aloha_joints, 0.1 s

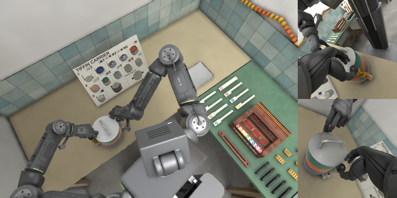R joints 101 33 -120 137 37 -64 95, 393 -34 986, 2 1 -100, 89 45 2, 33, tips 13 17 104, 20 63 105, 5 64 105, -8 34 55, -18 33 50. L joints 93 46 -109 100 129 -67 -87, 423 133 984, -2 -1 -100, 61 80 -2, 33, tips 13 -17 104, 20 -64 105, 5 -63 105, -8 -34 55, -18 -32 50. Torso joints 781. Base. Camera 58 64 2026, 26 -26 -93, -71 -71 0
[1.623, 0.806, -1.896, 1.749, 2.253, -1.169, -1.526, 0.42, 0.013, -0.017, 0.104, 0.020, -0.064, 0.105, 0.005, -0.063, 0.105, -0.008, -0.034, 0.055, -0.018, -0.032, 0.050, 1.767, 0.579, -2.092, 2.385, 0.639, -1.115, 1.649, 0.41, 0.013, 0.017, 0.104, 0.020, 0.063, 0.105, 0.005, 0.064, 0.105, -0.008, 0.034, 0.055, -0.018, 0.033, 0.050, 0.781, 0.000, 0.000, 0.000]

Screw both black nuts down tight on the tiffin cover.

[1.658, 0.907, -1.941, 1.878, 2.176, -0.938, -1.219, 0.40, 0.013, -0.016, 0.105, 0.020, -0.063, 0.105, 0.005, -0.063, 0.105, -0.009, -0.034, 0.056, -0.018, -0.033, 0.050, 1.860, 0.643, -2.191, 2.329, 0.712, -0.740, 1.264, 0.44, 0.013, 0.015, 0.104, 0.020, 0.062, 0.105, 0.005, 0.064, 0.106, -0.009, 0.034, 0.055, -0.018, 0.033, 0.050, 0.782, 0.000, 0.000, 0.000]
